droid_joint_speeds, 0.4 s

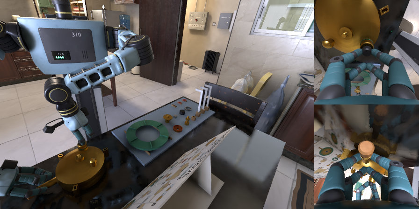R joints 45 42 -65 70 -63 62 -28, 494 -131 818, -5 78 -63, -88 -33 -34, 15, tips 19 -16 130, 19 14 130, -19 5 131, -19 -5 131. L joints 90 9 -108 91 -88 81 -75, 399 4 886, -7 16 -98, -92 -40 0, 16, tips 18 16 131, 19 -16 131, -19 -7 128, -19 6 128. Torso joints 723. Base. Camera 892 77 1302, -78 37 -51, 40 92 5

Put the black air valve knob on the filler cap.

[0.00, 0.00, 0.00, 0.00, 0.00, 0.00, 0.00, 1.00, -0.003, 0.000, 0.000, 0.000, 0.000, 0.000, 0.000, 0.000, 0.000, 0.000, 0.000, 0.000, 0.08, 0.03, -0.08, 0.19, -0.31, -0.17, -1.83, 0.99, 0.000, 0.000, 0.000, 0.000, 0.000, 0.000, 0.000, 0.000, 0.000, 0.000, 0.000, 0.000, 0.000, 0.000, 0.000, 0.000]
